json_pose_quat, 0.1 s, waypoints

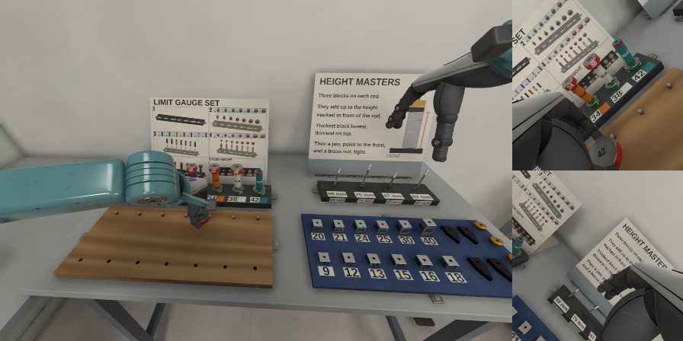R 481 -291 303, 0 0 -100, 100 0 0, 96, tips 15 -12 123, 21 106 124, 4 106 125. L 523 116 77, 0 0 -100, -100 10 0, 23, tips 15 -19 124, 15 -71 126, 6 -44 65. Base. Camera 174 -4 463, 81 -4 -59, -5 -100 0
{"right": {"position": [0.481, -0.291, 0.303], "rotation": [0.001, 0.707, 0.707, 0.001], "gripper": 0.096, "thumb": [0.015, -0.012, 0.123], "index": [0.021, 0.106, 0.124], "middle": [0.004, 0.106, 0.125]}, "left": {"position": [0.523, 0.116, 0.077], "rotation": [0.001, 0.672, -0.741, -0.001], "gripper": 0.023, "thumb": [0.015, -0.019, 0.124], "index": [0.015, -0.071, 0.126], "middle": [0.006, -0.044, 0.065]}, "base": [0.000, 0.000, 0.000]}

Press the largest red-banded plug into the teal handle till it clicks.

{"right": {"position": [0.480, -0.291, 0.303], "rotation": [0.000, 0.707, 0.707, 0.000]}, "left": {"position": [0.575, 0.068, 0.099], "rotation": [0.000, 0.671, -0.741, 0.002], "gripper": 0.009, "thumb": [0.016, -0.033, 0.121], "index": [0.016, -0.057, 0.122], "middle": [0.006, -0.044, 0.063]}}
